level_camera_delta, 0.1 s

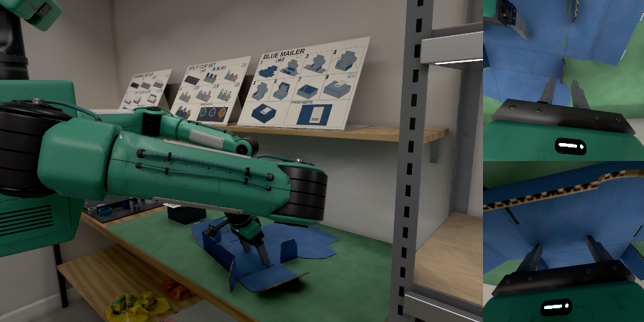R 28 456 895, 31 93 19, -52 0 86, 89. L 12 368 1062, 1 100 0, -50 0 86, 32. Base. Camera 473, -1 19 98, 100 3 0

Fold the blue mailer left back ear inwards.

R499510498499500501501 L505528501495499509495 B500500500
